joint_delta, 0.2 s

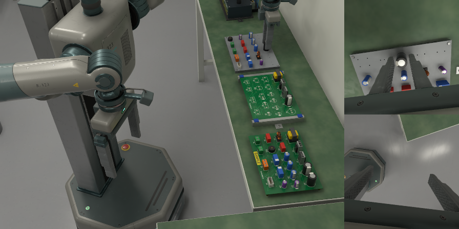R joints 7 123 10 116 128 -90 27, 386 -462 267, 0 0 -100, 0 -100 0, 128. L joints 103 65 -101 103 -85 89 -116, 567 434 42, 0 0 -100, 45 -90 0, 35. Torso joints 599. Base. Camera 805 -1031 1039, -32 65 -69, 93 37 -7

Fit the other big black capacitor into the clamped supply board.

L500499500499501501500465 B500500500
